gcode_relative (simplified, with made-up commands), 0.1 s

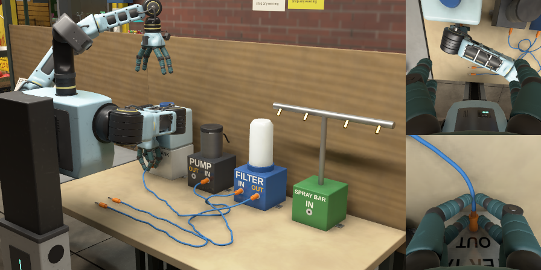R 500 86 55, 7 0 -100, 8 100 0, 2, tips 18 -9 132, 19 9 132, -19 12 130, -19 -12 130. L 468 17 456, 0 0 -100, 0 -100 0, 112, tips 19 66 131, 19 -66 131, -19 -66 131, -19 66 131. Base. Camera -929 -1293 735, 76 59 -27, 61 -79 -1

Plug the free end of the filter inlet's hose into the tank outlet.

T1 G91 G1 X0.0 Y0.0 Z0.0 A0.1 B0.2 C0.2 S19.4
T1 M100 (thumb) 0.0 -10.6 2.6
T1 M100 (index) 0.0 14.3 4.2
T1 M100 (middle) 0.0 12.3 4.0
T1 M100 (ring) 0.0 -12.2 4.0
